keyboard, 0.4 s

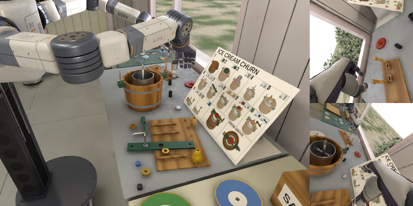R 94 329 762, 0 100 0, 38 0 92, 96, tips 15 -12 123, 21 106 124, 4 106 125, -13 107 122, -28 104 102. L 68 409 1271, 21 91 35, -92 6 38, 13, tips 15 -27 124, 15 -66 126, 7 -44 74, -10 -40 66, -22 -39 60. Base. Camera 1341, 0 53 85, 100 0 0

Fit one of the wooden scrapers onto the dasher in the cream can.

L> d2 f14 w4 k1 x1
